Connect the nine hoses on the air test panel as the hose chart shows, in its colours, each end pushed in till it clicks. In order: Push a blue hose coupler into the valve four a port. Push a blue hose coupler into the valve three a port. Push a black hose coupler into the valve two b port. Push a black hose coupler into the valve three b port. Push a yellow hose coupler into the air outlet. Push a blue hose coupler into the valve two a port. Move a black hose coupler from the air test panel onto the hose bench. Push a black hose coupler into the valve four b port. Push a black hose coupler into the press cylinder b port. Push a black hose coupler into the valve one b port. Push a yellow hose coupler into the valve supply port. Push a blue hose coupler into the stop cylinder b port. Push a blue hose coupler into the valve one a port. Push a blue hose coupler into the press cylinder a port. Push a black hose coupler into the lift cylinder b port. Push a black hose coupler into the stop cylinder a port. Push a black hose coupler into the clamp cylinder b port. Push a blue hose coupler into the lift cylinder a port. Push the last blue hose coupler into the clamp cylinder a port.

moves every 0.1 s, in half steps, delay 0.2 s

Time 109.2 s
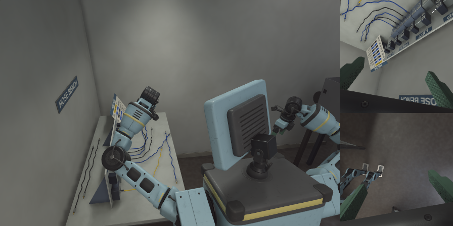C529 R651667480491599512578500562110e712644431 L461636489465577554416500445110e450640406

hold
B500502499
B500505497
B500511494
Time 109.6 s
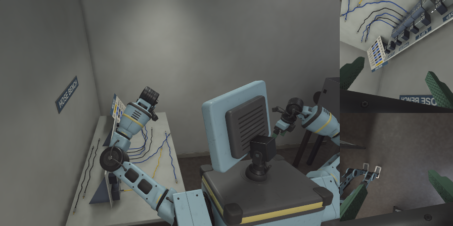C529 R650667479491599512579500561110e711644428 L460636489465577554416500446110e449640406

B500517491
B500522488
B501526486
B501529484
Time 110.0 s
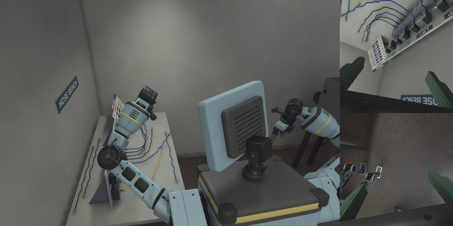C529 R647667476491599512580500560110e706644424 L457636490467577555415500448110e443640408

B501532482
B501535481
B502536480
B502537480
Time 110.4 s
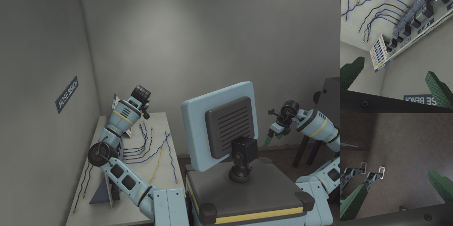C529 R637667469492599512584500555110e695644415 L449636495470577557412500453110e432640413

B502536480
B501535481
B501533481
B501531483
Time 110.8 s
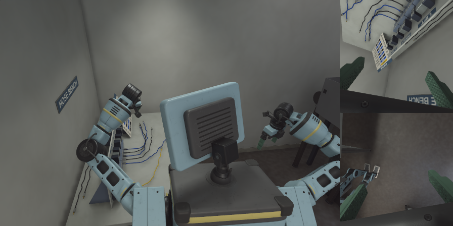C529 R628667464493599513587500550110e682644406 L441636500473577558409500458110e419640420

B501528485
B501524487
B501519489
B501514492
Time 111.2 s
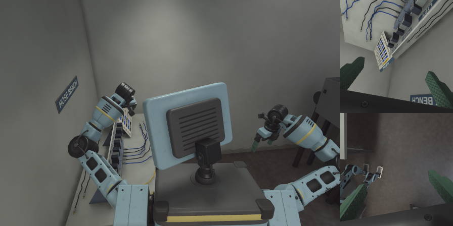C529 R619667459494599513589500546110e671644399 L435636505476577559407500463110e409640425

B500509495
hold
hold
hold
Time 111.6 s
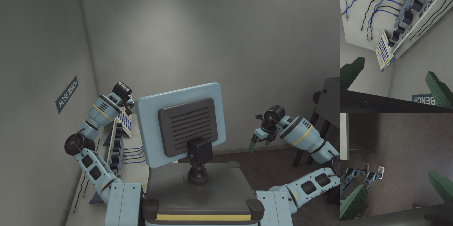C529 R617667458494599513590500544110e667644397 L433636506477577560407500464110e406640428

hold
hold
hold
hold
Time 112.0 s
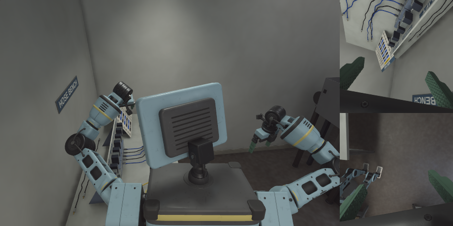C529 R618667458494599513590500545110e667644397 L434636506477577560407500464110e406640427

hold
hold
B501495501
B501488503
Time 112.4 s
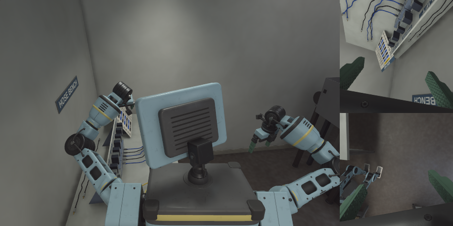C529 R618667458494599513590500545110e667644397 L434636506477577560407500464110e406640427

B502480506
B503475507
B503476506
B502482504
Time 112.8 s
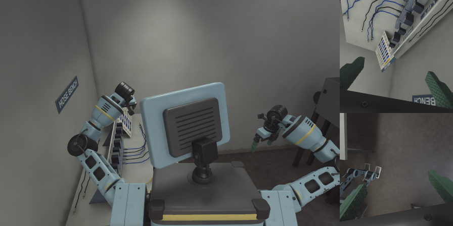C529 R624667460494599513589500546110e674644400 L439636505476577560407500463110e412640426

B501491502
hold
hold
hold
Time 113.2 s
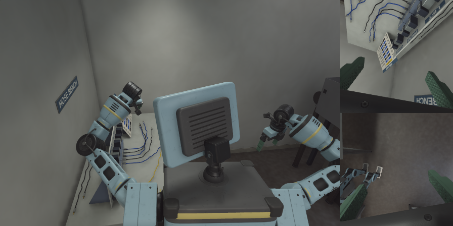C529 R628667462493599513589500547110e679644401 L443636505475577559408500462110e417640426

hold
hold
hold
hold
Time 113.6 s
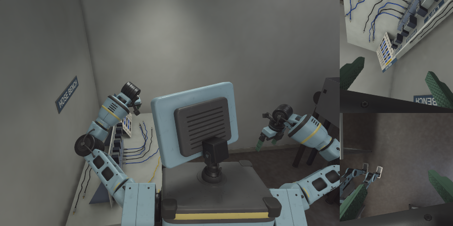C529 R628667462493599513589500547110e679644401 L443636505475577559408500462110e417640426

L488508488500500500492
L476516471503502501500
L459530449504504500500
L443540429504504500500
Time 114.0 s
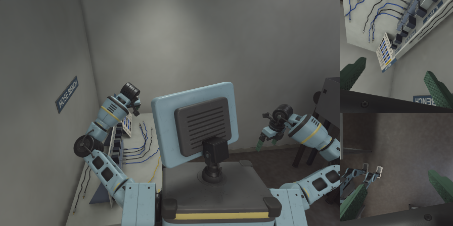C529 R628667462493599513589500547110e679644401 L441637503475576560407500462102e414642423

L432548419505504502500
L430552415507506501500
L430556415505506502500
L430556415505506502500
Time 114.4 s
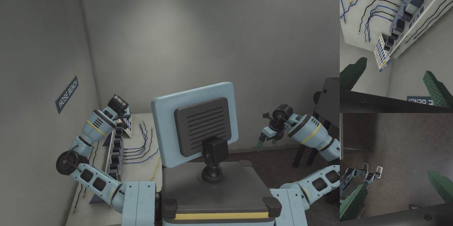C529 R628667462493599513589500547110e679644401 L427647486477573565406501465102e399652403

L431558417505506502500
L434562418504506500500
L435566420504506500500
L436568424507506501500e519532355
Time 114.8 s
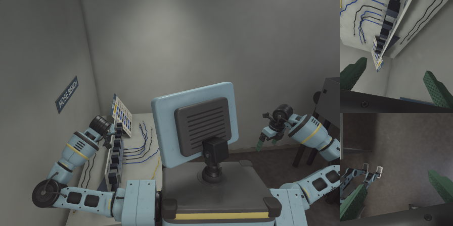C529 R628667462493599513589500547110e679644401 L412660469478569569405501470102e393660372

L440574426507506501500
L443580429507504501500
L445586433505504502500
L449590438505506502500e552528403
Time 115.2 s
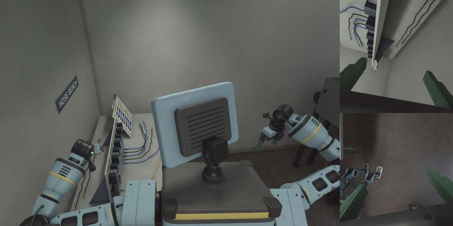C529 R628667462493599513589500547110e679644401 L399676453480565573404501473102e399666341

L454596444505506502500e550532422
L458602451507506501500e548530436
L463608458507506501500e541526450
L469612461505506502500e532526465
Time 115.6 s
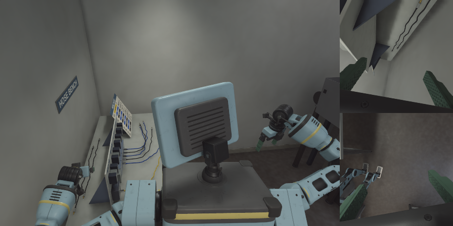C529 R628667462493599513589500547110e679644401 L388697441482561577403500477102e409673323

L474612468507504501500e525526478
L477614473507504501500e516528491
L480618481505506502500e496506506
L482618484505506502500
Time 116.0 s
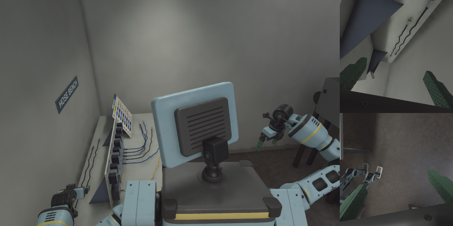C529 R628667462493599513589500547110e679644401 L381725433485556582402501481102e415678317

L484620485
L484616490e516584515
L489608494
L493590499
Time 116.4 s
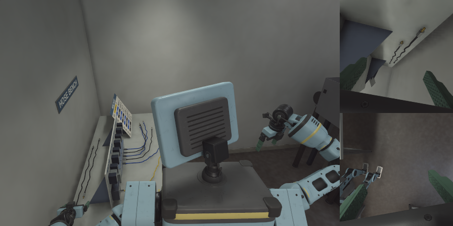C529 R628667462493599513589500547110e679644401 L378747431486554583401500483102e415688321

L496562500
L497536499
L497516499500500500500
hold
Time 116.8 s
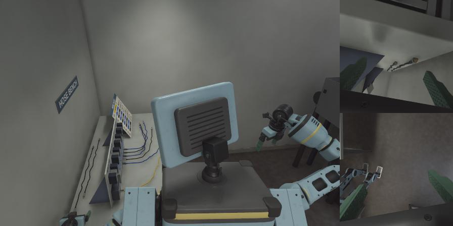C529 R628667462493599513589500547110e679644401 L377762431486554583401500483102e419701324

L500500500
L500500500
hold
L498500510
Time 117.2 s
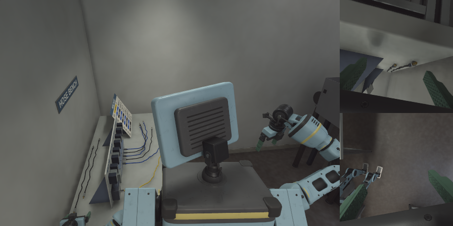C529 R628667462493599513589500547110e679644401 L377763431486554583401500483102e420702324

L497500521
L493500536500502500500
L489500547
L489504547500502500500e478508539
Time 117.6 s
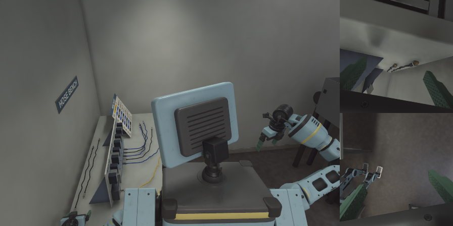C529 R628667462493599513589500547110e679644401 L376763435487554583401500484102e416701328

L492508539e498532534
L494516525e519548522
L498520514e532556516
L501520506e522540514
